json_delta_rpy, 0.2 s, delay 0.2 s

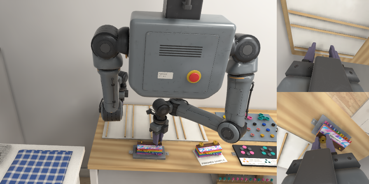R 152 5 840, 0 -1 -100, -72 69 0, 23. L 442 219 849, 0 0 -100, -100 0 0, 47. Base. Camera -809 143 1692, 86 -2 -51, 0 -100 5

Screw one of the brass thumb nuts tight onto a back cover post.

{"right": {"position": {"x": -0.1, "y": 0.0, "z": 0.0}, "rotation": {"roll": 0.0, "pitch": -0.5, "yaw": -24.5}, "grip": 0.15}}
